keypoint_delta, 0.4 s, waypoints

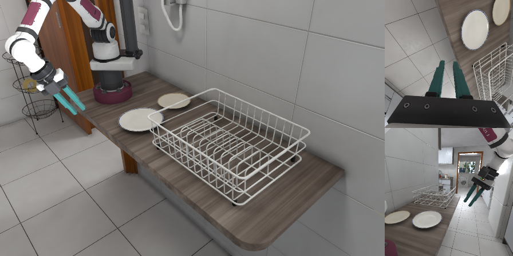R -379 490 881, 38 90 22, 88 -42 20, 20. Camera 1523, -1 54 84, 100 1 0

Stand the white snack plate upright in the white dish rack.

R523580506561458554538433563
